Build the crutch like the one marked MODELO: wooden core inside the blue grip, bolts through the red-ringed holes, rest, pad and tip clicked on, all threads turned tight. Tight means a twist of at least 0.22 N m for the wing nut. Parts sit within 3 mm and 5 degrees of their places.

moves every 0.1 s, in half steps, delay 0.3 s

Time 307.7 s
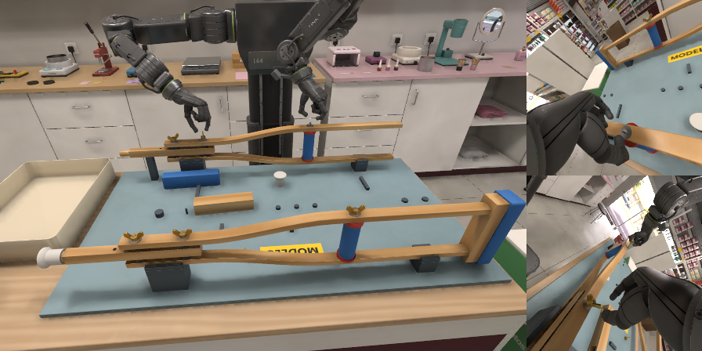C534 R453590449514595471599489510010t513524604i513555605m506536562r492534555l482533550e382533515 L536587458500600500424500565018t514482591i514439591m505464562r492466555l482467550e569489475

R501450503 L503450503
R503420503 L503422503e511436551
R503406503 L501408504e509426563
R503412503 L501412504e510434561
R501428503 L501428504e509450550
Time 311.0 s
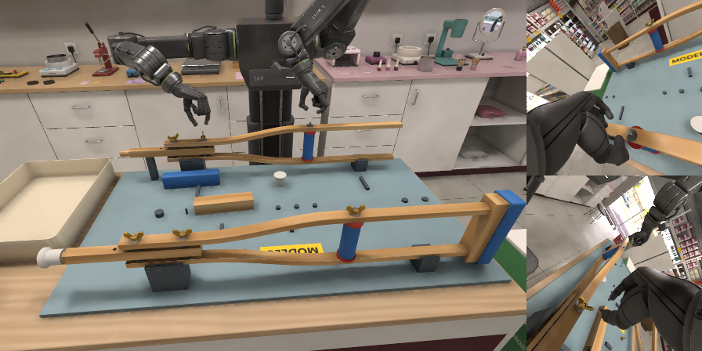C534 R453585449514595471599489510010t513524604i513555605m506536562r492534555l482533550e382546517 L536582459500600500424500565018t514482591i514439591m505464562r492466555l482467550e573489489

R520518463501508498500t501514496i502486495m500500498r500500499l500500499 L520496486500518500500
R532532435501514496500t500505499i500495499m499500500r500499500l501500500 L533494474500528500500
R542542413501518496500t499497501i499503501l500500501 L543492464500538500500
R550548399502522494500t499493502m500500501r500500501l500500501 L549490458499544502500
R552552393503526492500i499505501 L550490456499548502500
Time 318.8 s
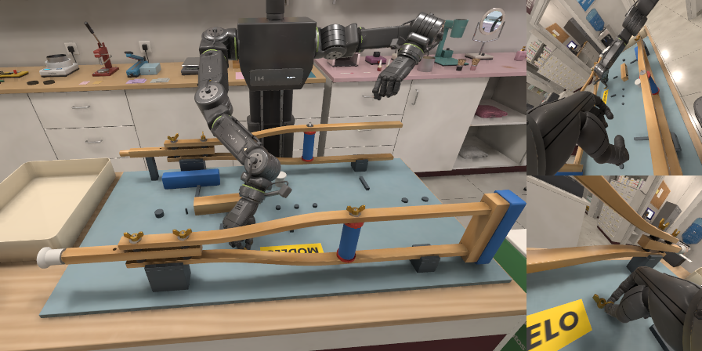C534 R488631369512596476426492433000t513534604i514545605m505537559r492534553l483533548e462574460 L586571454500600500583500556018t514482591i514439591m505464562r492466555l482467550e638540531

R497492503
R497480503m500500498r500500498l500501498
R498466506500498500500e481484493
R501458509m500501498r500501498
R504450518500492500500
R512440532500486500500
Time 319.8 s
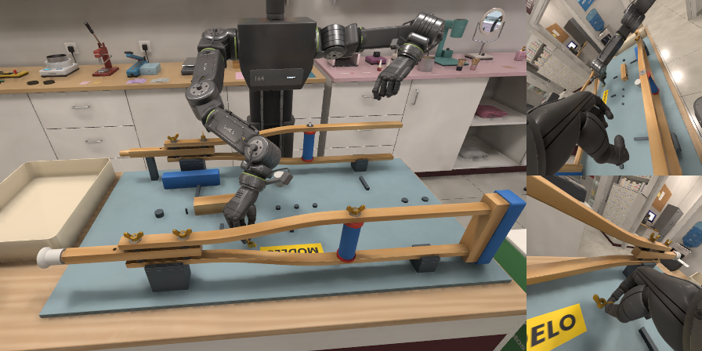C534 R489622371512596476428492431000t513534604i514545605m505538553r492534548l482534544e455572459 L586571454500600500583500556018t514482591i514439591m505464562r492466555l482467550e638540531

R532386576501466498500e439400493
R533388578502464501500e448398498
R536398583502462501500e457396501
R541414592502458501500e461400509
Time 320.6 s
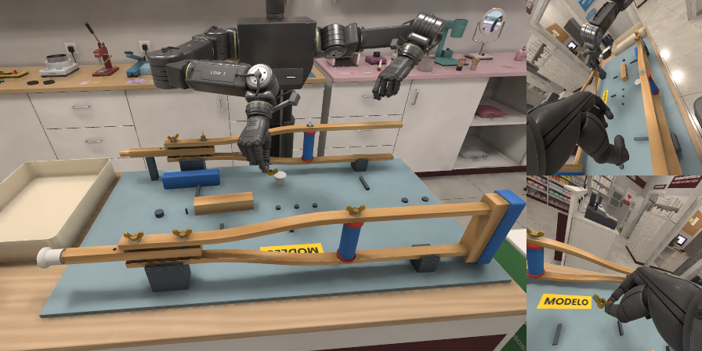C534 R501587395520596481459491409000t513534604i514545605m505538553r491535547l482535543e433547458 L586571454500600500583500556018t514482591i514439591m505464562r492466555l482467550e638539531

R548498607504450501500e492466510
R549498605502450501500e494484506
R549500605503450499500e497494503
R549498605503450499500
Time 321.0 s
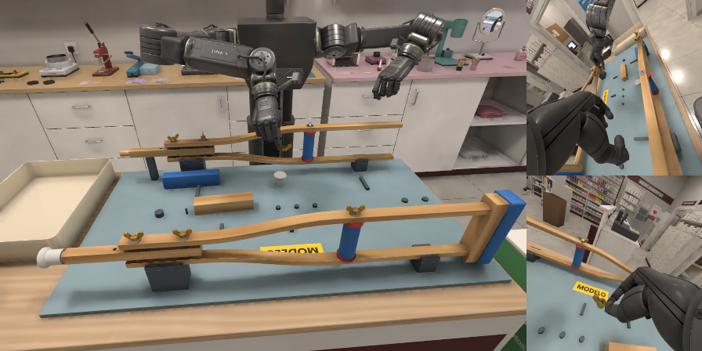C534 R510583412525596488485491401000t513534604i514545605m505538553r491535547l482535543e429533461 L585571455500600500583500556018t514482591i514439591m505464562r492466555l482467550e638539531

R550498608503450499500
R550498608503450499500
R550500603501452498500
R547500598501454498500
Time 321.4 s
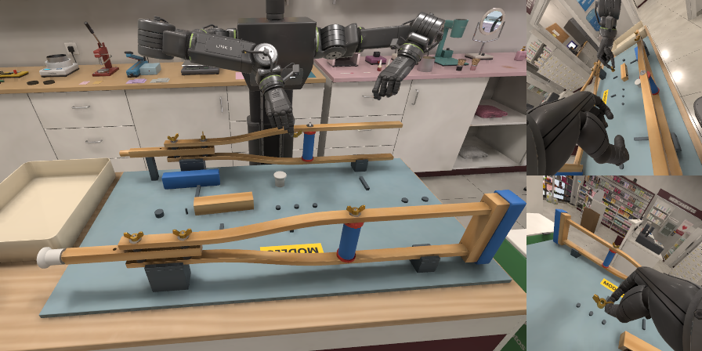C534 R518583430526596496514492401000t513534604i514545605m505538553r491535547l482535543e428531462 L585571454500600500583500556018t514482591i514439591m505464562r492466555l482467550e638540531

R539500585500460500500
R531498567502468501500
R520498545500478500500
R510498525501488498500
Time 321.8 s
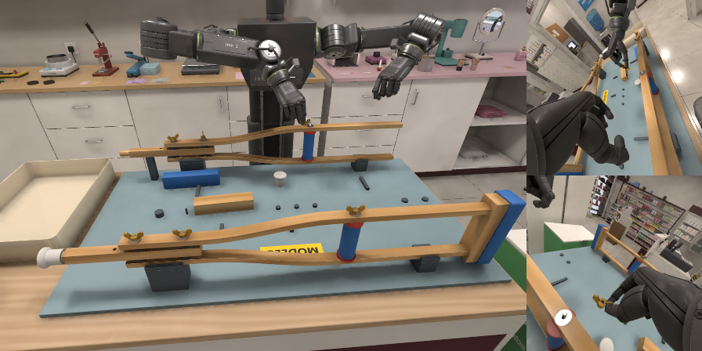C534 R527583447527596503541492409000t513534604i514545605m505538553r491535547l482535543e431531461 L586571455500600500583500556018t514482591i514439591m505464562r492466555l482467550e638540531

hold
hold
hold
hold
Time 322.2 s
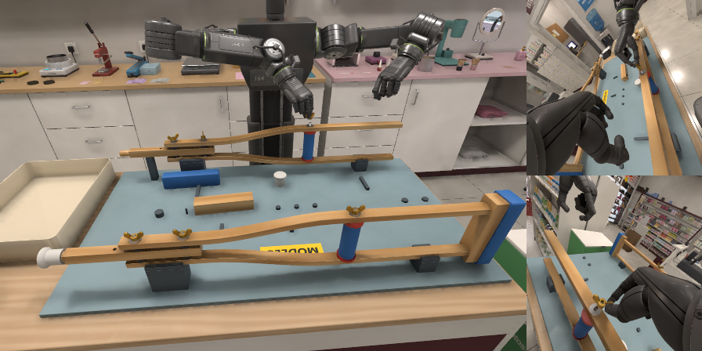C534 R532583456525596507554492416000t513534604i514545605m505538553r491535547l482535543e433531460 L586571454500600500583500556018t514482591i514439591m505464562r492466555l482467550e638540531

hold
R499506502
R500514500
R500516500
R500514500
R499510502
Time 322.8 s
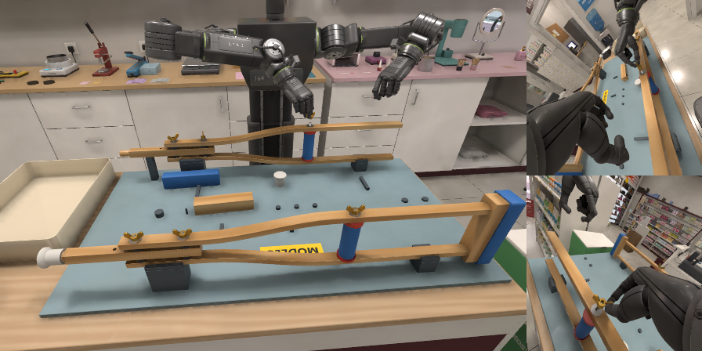C534 R532583457526596508554492416000t513534604i514545605m505538553r491535547l482535543e433532460 L586571454500600500583500556018t514482591i514439591m505464562r492466555l482467550e638540531

R499508502
R497510503
R497510503
R497508503
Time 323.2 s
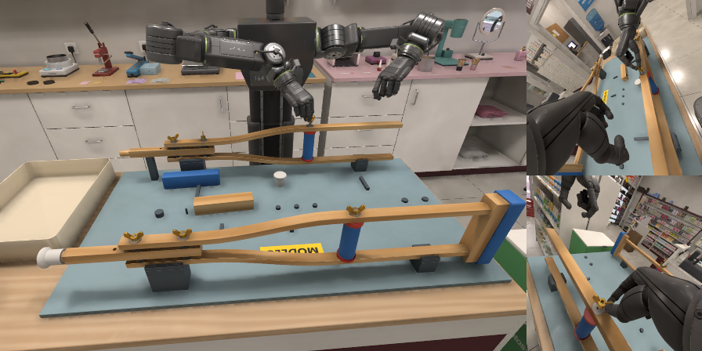C534 R532586456526596508554492416000t513534604i514545605m505538553r491535547l482535543e434534459 L586571454500600500583500556018t514482591i514439591m505464562r492466555l482467550e638540531

hold
hold
hold
hold
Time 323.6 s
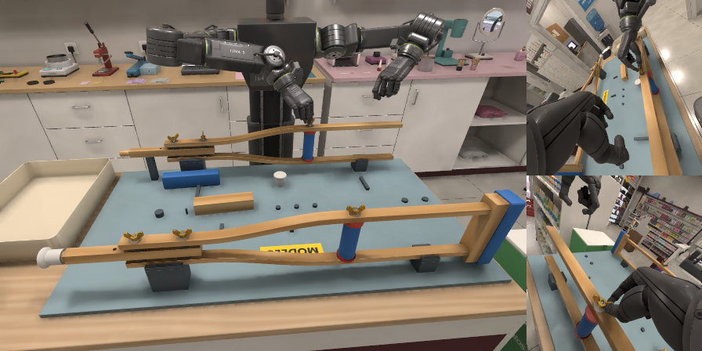C534 R532588456526596508554492416000t512534604i514545605m505538553r491535547l482535543e434535459 L585571454500600500583500556018t514482591i514439591m505464562r492466555l482467550e638540531

Rt501504499i501496499
Rt501500500i500499500
Rt500499500i500501500
Rt500498500i500502500
Rt500498500i500502500
Rt500497500i499503500
Rt500494500i499506500m500499503r500499503l500499502
Rt500494500i499506500m500498504l501498503
Rm500499506r501498504l501498505
Rr500500505l500500503
Rt500498500i500501500m500500504l500500503
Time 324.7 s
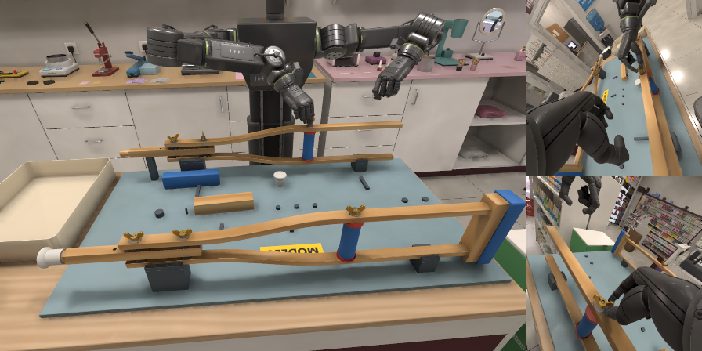C534 R532588456526596508554492416002t512529604i513549605m506537554r491535548l482535543e434535459 L586571454500600500583500556018t514482591i514439591m505464562r492466555l482467550e638540531

Rm500501503
R497494501m500500502r500500502
R497486501m500500502l500500501
R497476501
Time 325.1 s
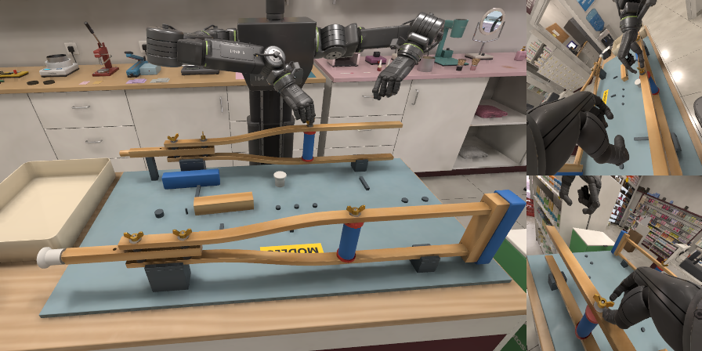C534 R532588456526596508554492416008t512525604i513554605m506536560r492534554l482533548e434535459 L586571454500600500583500556018t514482591i514439591m505464562r492466555l482467550e638540531

R499466504
R499466504
hold
R497488501
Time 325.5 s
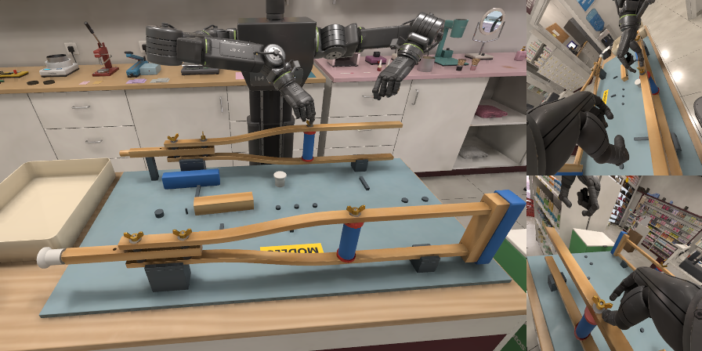C534 R532586456526596508554492416009t512524604i513554605m506536562r492534555l482533550e434534459 L585571454500600500583500556018t514482591i514439591m505464562r492466555l482467550e638540531

hold
hold
hold
R497488503
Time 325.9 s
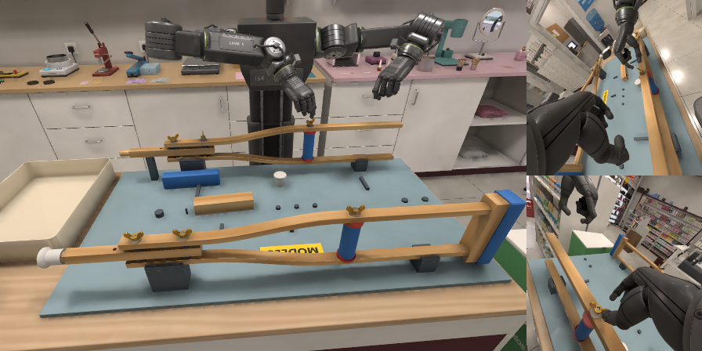C534 R532582456526596508554492416009t512524604i513554605m506536563r492534556l482533550e433531460 L586571455500600500583500556018t514482591i514439591m505464562r492466555l482467550e638540531

R497478503
R497472503
R499472502
hold
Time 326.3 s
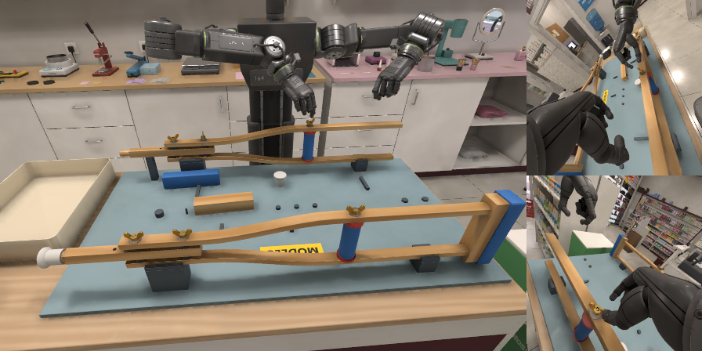C534 R532581456526596508554492416009t512524604i513554605m506536563r492534556l482533550e433531460 L586571454500600500583500556018t514482591i514439591m505464562r492466555l482467550e638540531

R497490501
hold
R497498503
hold
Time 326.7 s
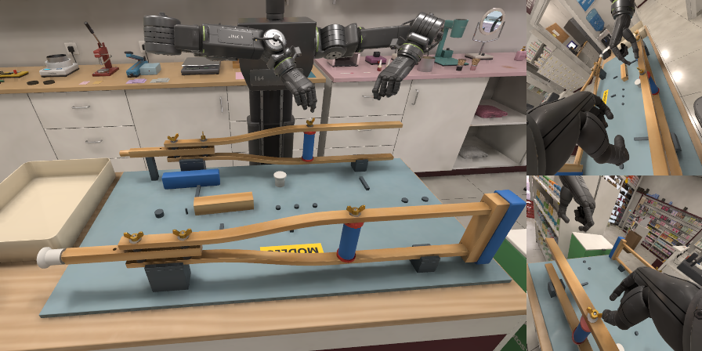C534 R532577456526596508554492416009t512524604i513554605m506536563r492534556l482533550e433529460 L586571455500600500583500556018t514482591i514439591m505464562r492466555l482467550e638540531

hold
B500497500
B500489500
B500477500
B501464501
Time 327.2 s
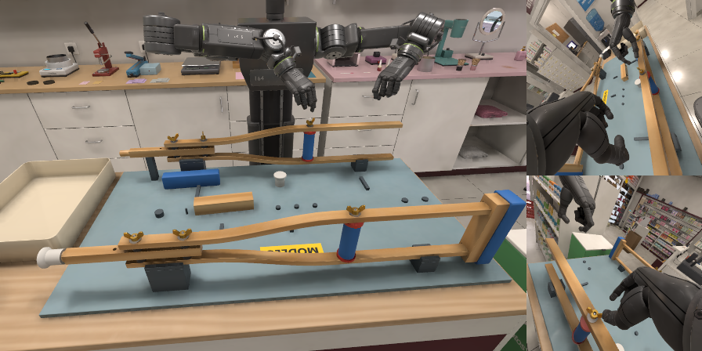C534 R532577456526596508554492416009t512524604i513554605m506536563r492534556l482533550e433529461 L585571454500600500583500556018t514482591i514439591m505464562r492466555l482467550e638540531

B501453501
B501444500
B500437500
B501433501
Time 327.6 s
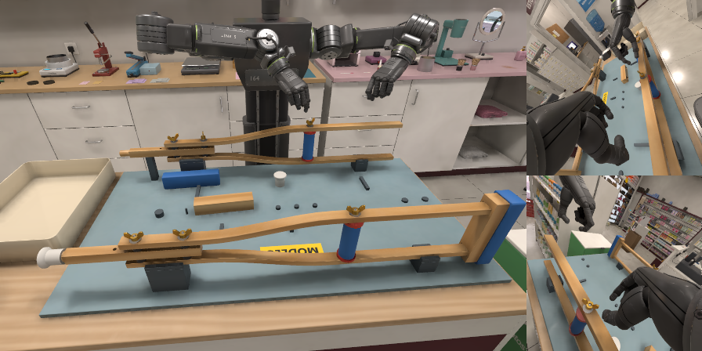C534 R525577456526596508554492416009t512524604i513554605m506536563r492534556l482533550e424529460 L578572454499600500583501556018t514482591i514439591m505464562r492466555l482467550e630539530

B501432501
B501433500
B501436500
B501442501
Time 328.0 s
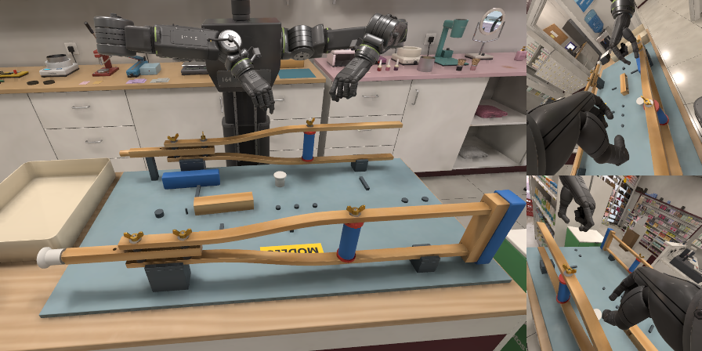C534 R499577453526596508555492417009t512524604i513554605m506536563r492534556l482533550e400529458 L552571452500600500582500557018t514482591i514439591m505464562r492466555l482467550e605539529

B501450501
B500460500
B500472500
B500485500
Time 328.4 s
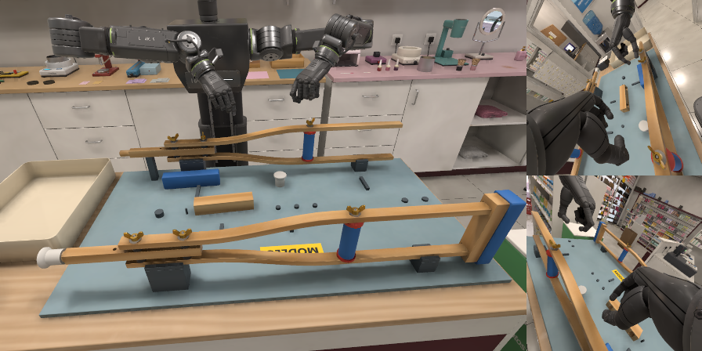C534 R472577451526596508555492417009t512524604i513554605m506536563r492534556l482533550e374529455 L526571449500600500582500557018t514482591i514439591m505464562r492466555l482467550e579540526

hold
hold
hold
hold
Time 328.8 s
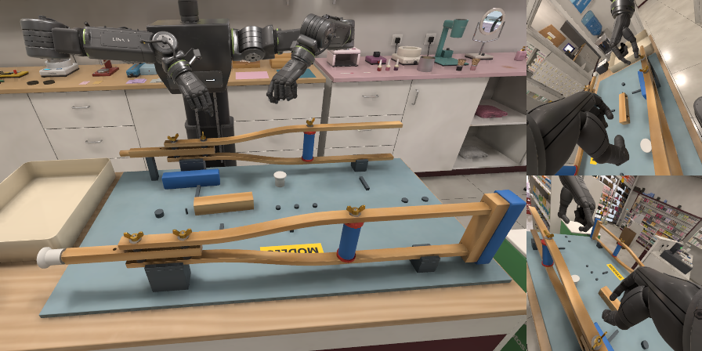C534 R459577450527596508555492417009t512524604i513554605m506536563r492534556l482533550e361529454 L512571448500600500582500557018t514482591i514439591m505464562r492466555l482467550e566540526

hold
hold
hold
hold
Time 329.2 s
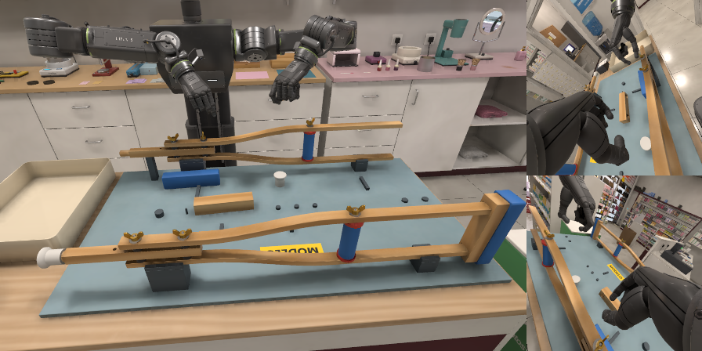C534 R461577450526596508555492417009t512524604i513554605m506536563r492534556l482533550e361529454 L515572448499600500582500557018t514482591i514439591m505464562r492466555l482467550e566540525

hold
hold
hold
hold
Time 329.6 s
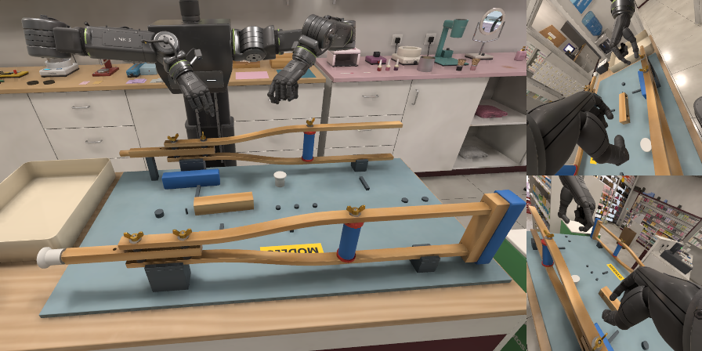C534 R460577450526596508555492417009t512524604i513554605m506536563r492534556l482533550e361529454 L514571448500600500582500557018t514482591i514439591m505464562r492466555l482467550e566540525

Li500499502m500500501
Lt501504506i500493508m499499509
Lt500514513i501483513m499490528
Lt500524512i505476510m499465539
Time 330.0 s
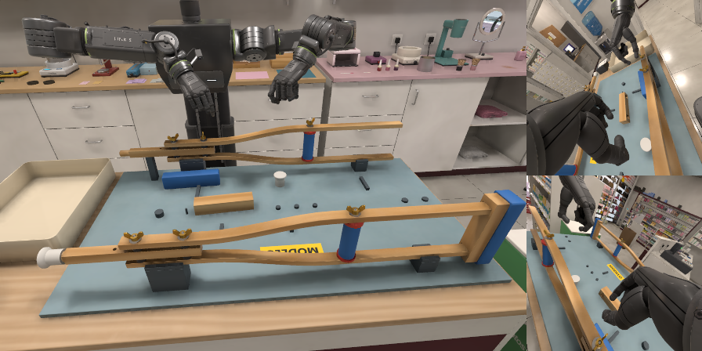C534 R460577450526596508555492417009t512524604i513554605m506536563r492534556l482533550e361529454 L514571448500600500582500557018t514482591i514439591m505464562r492466555l482467550e566540525

Lt499523506i504482504m501453531
Lt499514500i502490499m501462515
Lt499506498i503496499m501476502
Lt499503499
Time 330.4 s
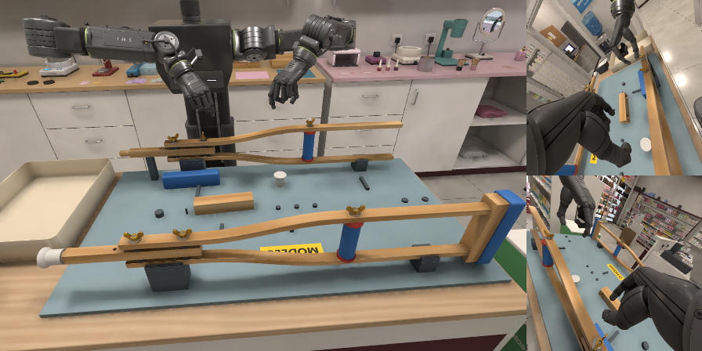C534 R461577450526596508555492417009t512524604i513554605m506536563r492534556l482533550e361529454 L514571448500600500582500557045t514495603i515421605m504454591r492466555l482467550e566540525

hold
Lt500501500
hold
hold
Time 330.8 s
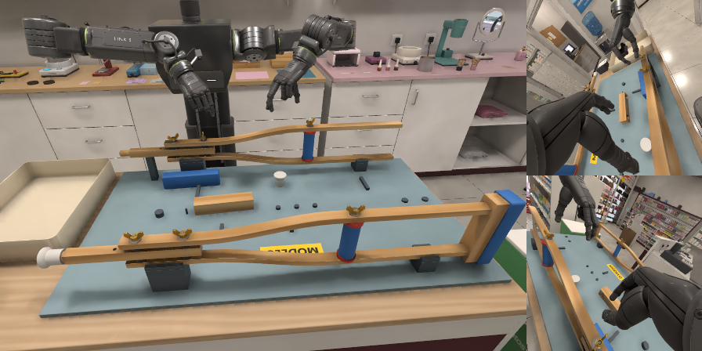C534 R460577450526596508555492417009t512524604i513554605m506536563r492534556l482533550e361529454 L514571448500600500582500557081t513510603i519411604m505412605r492466555l482467550e566540525

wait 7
R478498496499498502500 L488510493500492500500t500491501i500509501m500505500
R454496485499496504500 L475524482500482500500t500485501i500515501m500511500
R422492474495492507500 L458542468500472500500t500484501i500515501m500513500
R400490466495490509500 L446552457500462500500t500494500i500506500m500513500
R382488461494488511500e395498560 L437562450500456500500t500495500i500504500m500505500
